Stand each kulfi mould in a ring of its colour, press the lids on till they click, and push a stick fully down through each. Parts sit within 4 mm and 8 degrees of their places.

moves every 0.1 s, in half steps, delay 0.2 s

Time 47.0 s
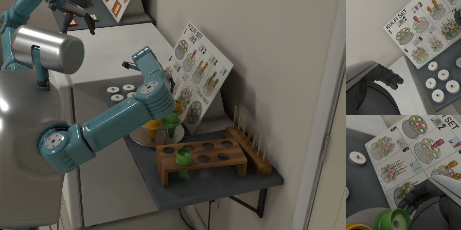C532 R493732656500600500561499579047t515516624i522578625m504578625e492682564 L413693700500600500412500452096t515512623i521394624m504394625e347694717

R506440476500494500500
R515440442498486501500
R521456413500480500500e517496406
R525482397500476500500e521512388
R526500393498474501500e518526385
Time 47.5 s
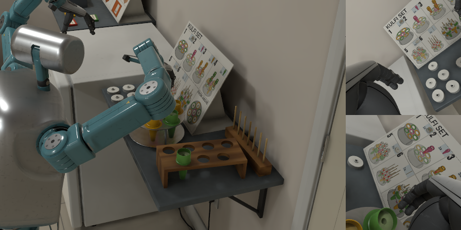C532 R494722651500600500557500582048t515515624i522578625m504578625e492679558 L413693700500600500412500452096t515512623i521394624m504394625e347694717

R527508391499472502500e512538389
R527508391499472502500e504542387
R527508389498474501500
R527508389498474501500
R527508391498474501500
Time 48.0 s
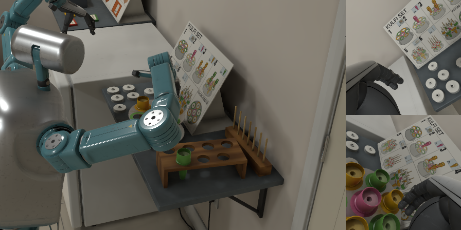C532 R501721623500600501536499593048t515515624i522578625m504578625e496686528 L413693700500600500412500452096t515512623i521394624m504394625e347694717

R527508391498472501500
R527508389498472501500
R527510391499474502500e467536428
R528512392499474502500e466530437
R524518406498478501500e469526450
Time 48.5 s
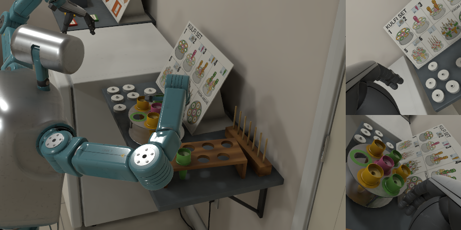C532 R508722594501600501513499599048t515515624i522578625m504578625e490698504 L413693700500600500412500452096t515512623i521394624m504394625e347694717

R516526431498484501500e476522465
R510524460498490501500
hold
R501504498
hold
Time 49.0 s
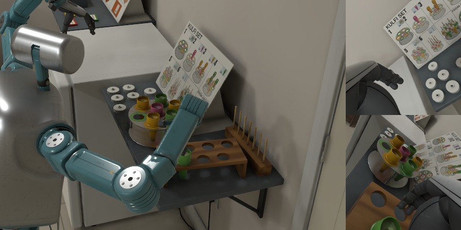C532 R513727573500600500495500600048t515515624i522578625m504578625e483705492 L413693700500600500412500452096t515512623i521394624m504394625e347694717

hold
R500510500
R500520500
R502524499
R500522500t500503500i499497500m501497500
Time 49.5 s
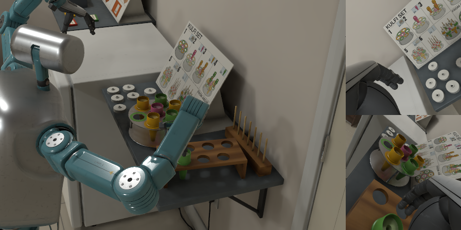C532 R513728573500600500495500600048t515515624i522578625m504578625e483705492 L413693700500600500412500452096t515512623i521394624m504394625e347694717

R500516500t500505500i499495500m501495500
R500512500t500505500m500495500
Rt500504500i500496500m500495500
Rt500499500i500496500m500495500
Rt500502500i500499500m500499500
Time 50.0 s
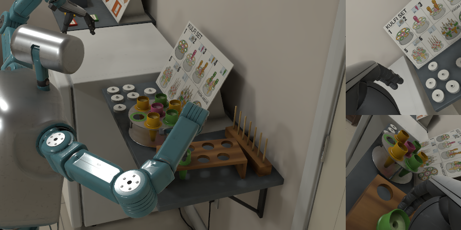C532 R513733573500600500495500600040t515519624i521574625m504574625e482707491 L413693700500600500412500452096t515512623i521394624m504394625e347694717

Rt501511498i500495499m500498499
Rt501519496i500491498m500496498
Rt502520496i500489498m500494498
Rt501520496i500488498m500492498
Ri499488497
hold
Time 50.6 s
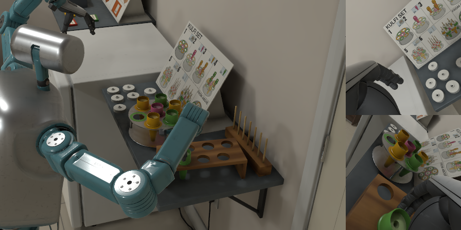C532 R513734573500600500495500600036t515521624i521572625m504573625e482707491 L413693700500600500412500452096t515512623i521394624m504394625e347694717

R500486500
R500458500
R500426500
R498402501
R491394513500496500500e518456534
R479400535500492500500e521446546
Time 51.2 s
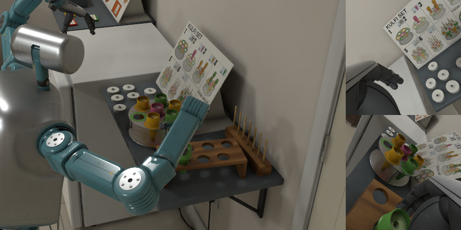C532 R514726573500600500495500600036t515521624i521571625m504572625e483704493 L413693700500600500412500452096t515512623i521394624m504394625e347694717

R462424558500486500500
R447458579500482500500
R440480591500480500500
R438490596500478500500e523466566
R438492596500476500500
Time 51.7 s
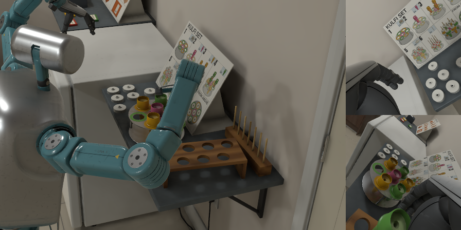C532 R506704584500600500486500599036t515521624i521571625m504572625e489693505 L413693700500600500412500452096t515512623i521394624m504394625e347694717

R438494596500478500500
R438494596501478502500
R438494596502478501500e512476586
R438494596502478499500e505474590
R439496594502478499500e499476594
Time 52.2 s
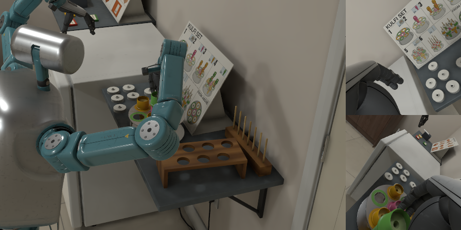C532 R490702609500600499466501594036t515521624i521571625m504572625e495686525 L413693700500600500412500452096t515512623i521394624m504394625e347694717

R446506582500480500500e498488582
R461516561500486500500e499500556
R477518536502492499500e500504531
R490510515
hold
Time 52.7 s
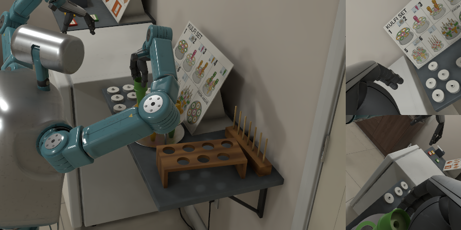C532 R476703631500600499450501587036t515521624i521571625m504572625e495681546 L413693700500600500412500452096t515512623i521394624m504394625e347694717

hold
R502524499
R502554499
R502580499
R502590499e517540485
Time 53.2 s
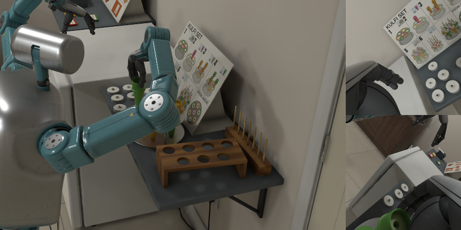C532 R474706633501600500449500586036t515521624i521571625m504572625e496682548 L413693700500600500412500452096t515512623i521394624m504394625e347694717

R500586500e513534486
R499574498t500515497i500491499m501495499e509526489
R498556499t500505499i500497499m500498499
R500540500t500499500i500501500m500501500
R500516500t500499500
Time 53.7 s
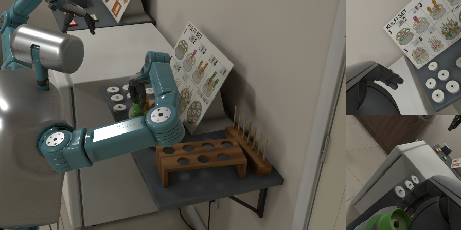C532 R474727633500600500449500586036t515521624i521572625m504572625e499691544 L413693700500600500412500452096t515512623i521394624m504394625e347693717

Rt500499500i500502500m500502500
R500500500t500498500i500502500m500502500
Rt500496500i500504500m500504500
hold
R500500500t500498500i500503500
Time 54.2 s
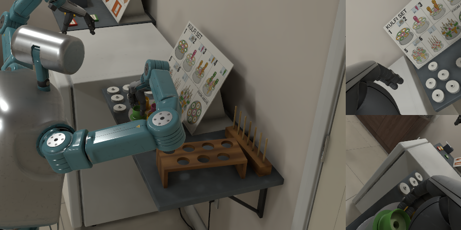C532 R474732633500600500449500586041t515518624i521574625m504575625e500694544 L413693700500600500412500452096t515512623i521394624m504394625e347694717

hold
R502486499 L512510497500498500500t500495501i500505501m500506500
R503460497 L530528489500496500500t500489501i500511501m500511500
R519444486 L553548481500494500500t500489501i500512501m500512500e532506512
R547442468 L570566474500492500500t500487500i500512500m500512500
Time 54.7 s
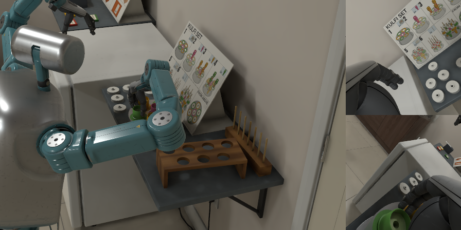C532 R475731633500600500449500586048t515515624i521578625m504578625e500694544 L414693700500600500413500451096t515511623i521396625m504395625e347694717

R572456453 L581574471500490500500t500488500i500511500m500512500
R586480443e501512452 L583576469500488500500t500497500i500501500m500501500
R589498440e501518452 L583576469499488498500t500490500i500506500m500504500
R590506437e501520458 L583576470499488498500t500497500i500503500m500503500
R590508437e500520465 L583576470499490498500t500494500i500504500m500504500
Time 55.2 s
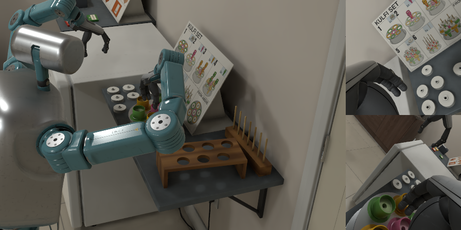C532 R488720624500600500449500586048t515515624i521578625m504578625e499692537 L432710693499600500417499444065t515493624i521413626m504413625e359693720

R592508437e498512471 L583576469500490500500t500501500
R593510439498500501500 L583578470500490500500m500501500
R591506439 L583576470501490498500
R590510437 L579580472499488498500
R593508439 L580582473499488498500
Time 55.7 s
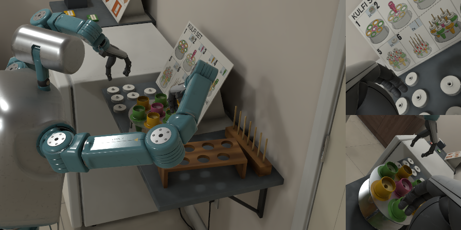C532 R512721608500600500449499586048t515515624i521578625m504578625e499697528 L454730686499600500423499437058t515489625i521417626m504415625e381692719

R591510439 L568574477501490498500e576522476
R590510442 L550562484501494498500e555520480
R577518449 L531542491
R554524464
R531522479 L502504499
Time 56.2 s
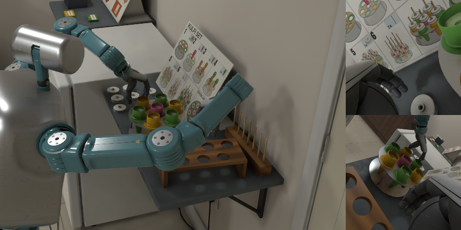C532 R536724591499600501449499586048t515515624i521578625m504578625e500699531 L472749679500600500428500430059t515490625i521417626m504416625e402698714

R512512492
hold
R501500502
hold
hold
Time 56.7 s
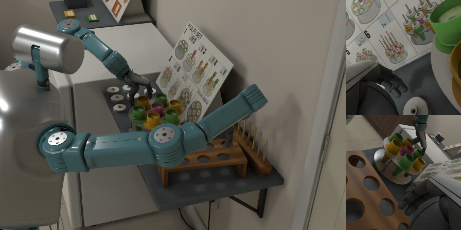C532 R544728586500600500449500586048t515515624i521578625m504578625e501700535 L473752678500600500429500430059t515490625i521417626m504416625e404699713

L500510500
L500520500500498500500
R500500500 L500524500
L502520499t500498500i500502500m500503500
L500516500t500495500i500504500m500505500
L501512502i500504500m500505500
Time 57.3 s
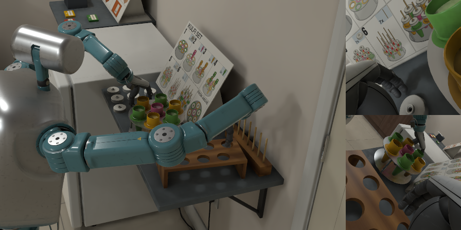C532 R544728586500600500449500586048t515515624i521578625m504578625e501700535 L473755678500600500429500429059t515490625i521417626m504416625e404701713

Lt500496500i500505500m500505500
L500502500t500496500i500505500m500505500
Lt500496500i500505500m500505500
Lt500501500i500506500m500501500
Lt500495499i500504499m500501499
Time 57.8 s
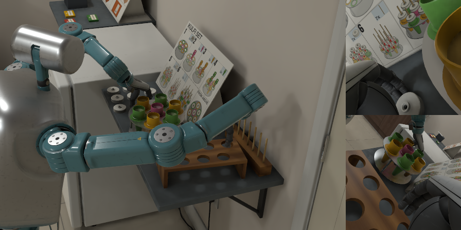C532 R544728586500600500449500586048t515515624i521578625m504578625e501700535 L474757679500600500429500429048t515485625i521422626m504423626e405702714

Lt501486498i500508498m500504499
Lt501477495i500512497m500507498
Lt501477495i499514497
Lt502476495i499515497m500508498
Lm500509498
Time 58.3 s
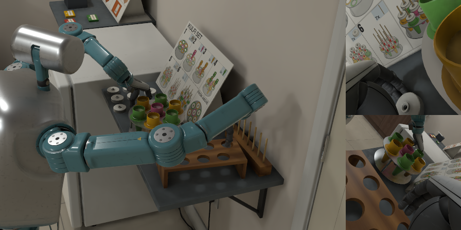C532 R544728586500600500449500586048t515515624i521578625m504578625e501700535 L473758678500600500429500429044t515483624i522425625m504424625e405702714

hold
L500486500
L500460500
L503430497e496460493
L508408492e502450485
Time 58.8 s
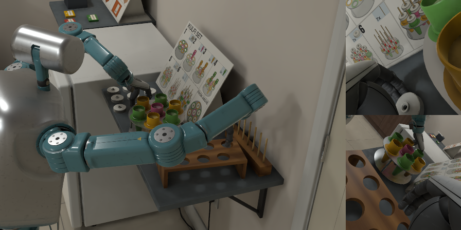C532 R544728586500600500449500586048t515515624i521578625m504578625e501700535 L473756678500600500429500429043t515483624i521425625m504425625e405702714

L516398483e512446476
L525398472e520446469
L538410458
L551426444
L562446433
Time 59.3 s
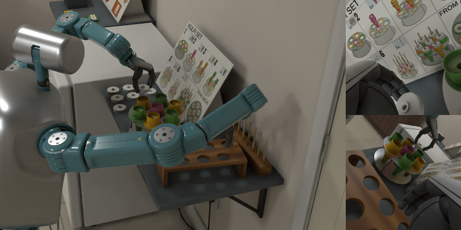C532 R544728586500600500449500586048t515515624i521578625m504578625e501700535 L478731674500600500429500429043t515483624i521425625m504425625e406690709

L569468427
L559494436
L538522456e537504461
L519530478e518508483
Re500494500 L507518494
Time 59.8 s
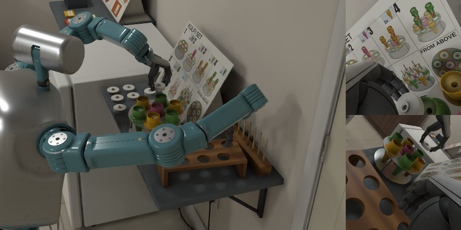C532 R544728586500600500449500586048t515515624i521578625m504578625e501700535 L493723657500600500429500429043t515483624i521425625m504425625e422683692

L502506499
hold
hold
L502510499
L502518499
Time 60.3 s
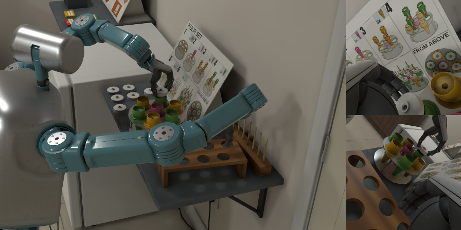C532 R544728586500600500449500586048t515515624i521578625m504578625e501699534 L494726656500600500429500429043t515483624i521425625m504425625e424684690

L500522500
L500520500
L500520500
L500520500
L500520500
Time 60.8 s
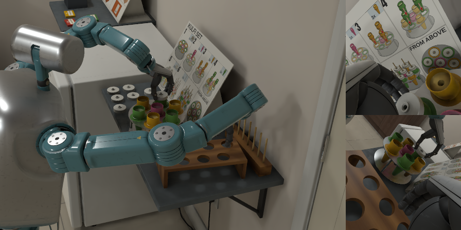C532 R544728586500600500449500586048t515515624i521578625m504578625e501699534 L494730656500600500429500429043t515483624i521425625m504425625e425686690

L500524500
L501524502t501477495m501508498
L500522500
hold
hold
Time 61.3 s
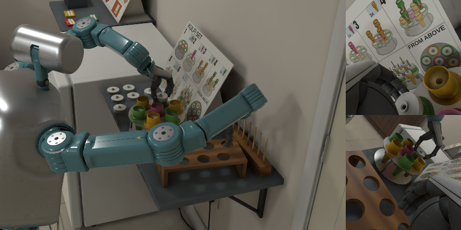C532 R543728586500600500449500586048t515515624i521578625m504578625e501699534 L494732656502600500429501429043t515483624i521426625m504425624e425687691

L500502500
L500486500
L500486500
hold
hold
L500498500
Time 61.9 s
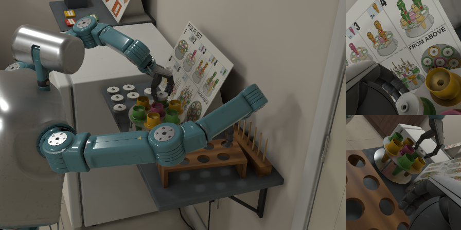C532 R544728586500600500449500586048t515515624i521578625m504578625e501699534 L494730656500600500429500429043t515483624i521426625m504425625e425687691

hold
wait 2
L500506500t501483497i499511498m500506499
L500510500t500494500i500504500m500502500
L500510500t500501500i500499500m500499500
Lt500501500i500499500m500499500
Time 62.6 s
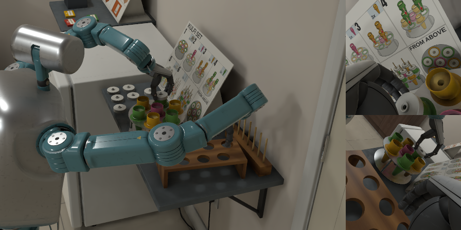C532 R544728586500600500449500586048t515515624i521578625m504578625e501699534 L494730656500600500429500429044t515483624i521425625m504425625e425687691

Lt500501500i500498500m500498500
Lt500502500i500498500m500497500
Lt500503500i500496500m500496500
hold
Lt500501500
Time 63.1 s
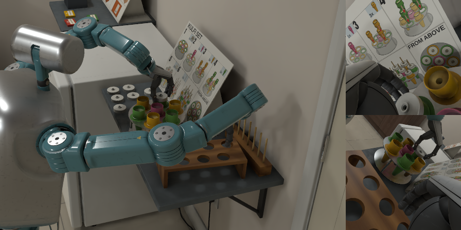C532 R544728586500600500449500586048t515515624i521578625m504578625e501699534 L494731656500600500429500429049t515487624i521423625m504422625e425687691

L499484502
L497458505i500499500
L486450525t500502500i500496500m501497500e476474511
L468466557500496500500e455482540
L453494584501494502500e444502561
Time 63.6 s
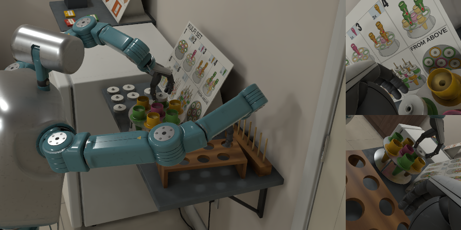C532 R544728586500600500449500586048t515515624i521578625m504578625e501699534 L494728656500600500429500429054t515488624i521420625m504419625e424686691

L449522591501494502500m500499500e436518570
L446538590500494500500e434524568
L449548591498494501500
L449546591498494501500
L446544590501494502500
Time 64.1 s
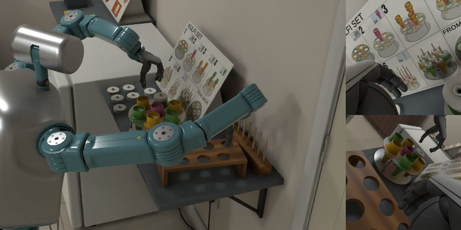C532 R544728586500600500449500586048t515515624i521578625m504578625e501700534 L483728676500600500432500426059t515490624i521416625m504416625e410687705

L449546591501494502500
L449546591500494500500e421532537
L448548589500494500500e417530531
L448548587502494499500
L457550576501494502500
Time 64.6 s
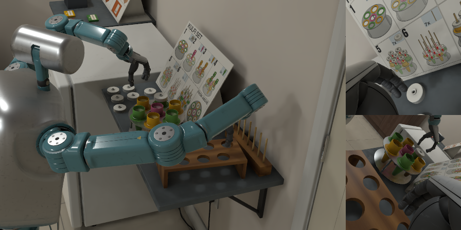C532 R544728586500600500449500586048t515515624i521578625m504578625e501699534 L469740700500600499436500423059t515490624i521416625m504416625e390697718

L470546554
L483534530500498500500
L493518512
hold
hold
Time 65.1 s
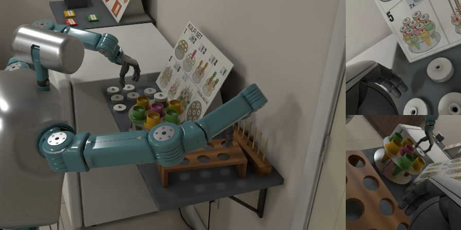C532 R544728586500600500449500586048t515515624i521578625m504578625e501699534 L460751716500600499439499421059t515490624i521416625m504416625e375704723

hold
L500508500
L500518500
L500524500
L502522499t500497500i500503500m500503500
L500518500t500495500i500505500m500505500
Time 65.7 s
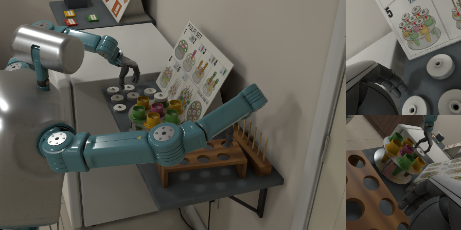C532 R544728586500600500449500586048t515515624i521578625m504578625e501699534 L459754717500600500439500420059t515490624i521416625m504416625e375705723

L500512500t500495500i500505500
Lt500495500i500505500m500505500
Lt500496500i500505500m500505500
Lt500496500i500505500m500505500
Lt500501500i500505500m500499500
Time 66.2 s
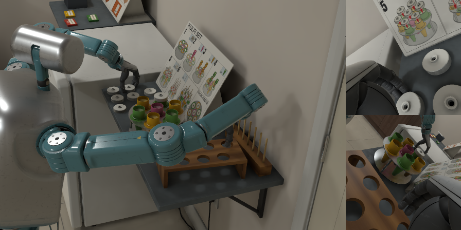C532 R544728586500600500449500586048t515515624i521578625m504578625e501699534 L459758717500600500439500420049t515485624i521421625m504421625e375707723

Lt500492499m500502499
Lt501483497i499509498m500505498
Lt502476495i499513497m500507498
Li499514497
Lt502477495i499515497m500509498
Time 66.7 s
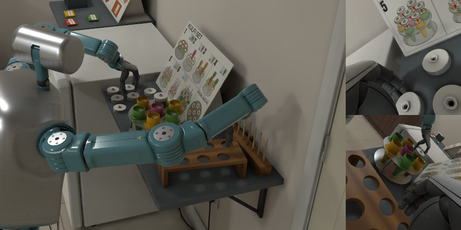C532 R544728586500600500449500586048t515515624i521578625m504578625e501699534 L459758717500600500439500420044t515483624i521424625m504424625e375707723

hold
hold
L499476498
L502448493e503476497
L506426471e517464493
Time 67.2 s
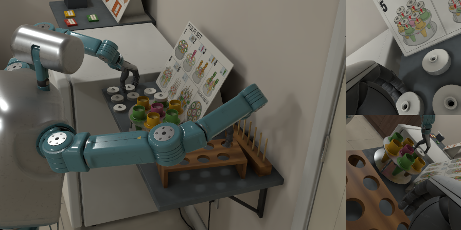C532 R544728586500600500449500586048t515515624i521578625m504578625e501699534 L459757717500600500439500420043t515482624i521424625m504424625e375707723

L510422447e532458489
L514434423500502500500e544458486
L518450410
L521464403501502502500
L519466399500504500500
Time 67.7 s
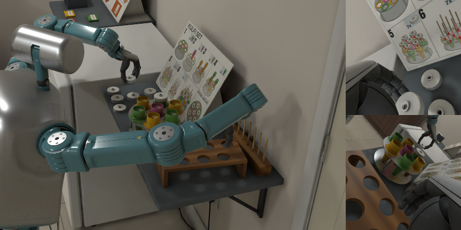C532 R544728586500600500449500586048t515515624i521578625m504578625e501699534 L462740704500600500439500421043t515483624i521424625m504424625e381698721

L519468397
L519468399500502500500t501478495e569458456
L521468398
L519468397498502501500e562448441
L519470397498504501500e556446434
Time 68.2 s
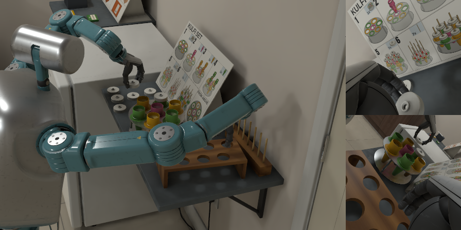C532 R544728586500600500449500586048t515515624i521578625m504578625e501699534 L467731678500600500437501422043t515483624i521424625m504424625e399689713

L519468399500504500500e552446427
L519468399e542442422
L519470399500502500500e541448416
L519480399e543466417
L519494403498504501500e544484421
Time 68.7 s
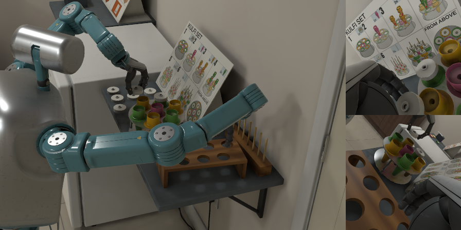C532 R544728586500600500449500586048t515515624i521578625m504578625e501699534 L472723651500600500436500424043t515482624i521424625m504424625e413675695

L514518432
L508534462
L503526487t500478495m501508499
L499510496
L500502500
